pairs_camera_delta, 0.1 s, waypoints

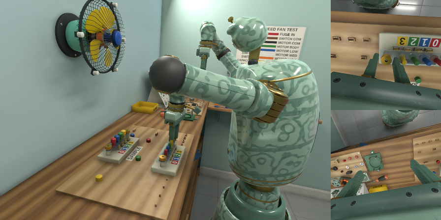R 207 -216 1091, -6 95 29, -26 27 -93, 110. L 35 115 837, -7 95 30, -43 24 -87, 33. Base. Camera 426, 6 -95 -30

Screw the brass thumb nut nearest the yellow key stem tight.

R: position x=+1 y=+0 z=+0 | L: position x=-1 y=+0 z=-1 rotation rx=+0.6 ry=-9.5 rz=-3.0 grip=-33 | base forward=+0 left=+0 turn_left=+0.0
